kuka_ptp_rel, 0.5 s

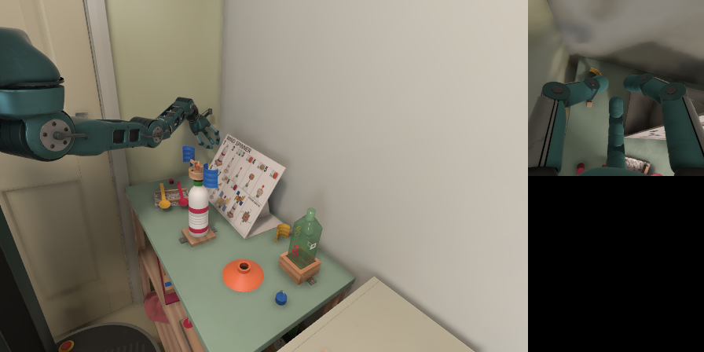R joints -56 69 38 0 -56 132, 542 566 174, 59 1 -81, 2 -100 0, 22, tips 0 -20 152, 17 10 152, -17 10 152. Torso joints 531. Base. Camera 306 -601 587, 37 82 -43, 93 -36 11

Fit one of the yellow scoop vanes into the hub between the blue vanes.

PTP_REL {A1 0.00, A2 0.18, A3 -0.21, A4 0.00, A5 0.03, A6 0.01}
GRIP(22.8)
SET_torso({t1 -47.4})
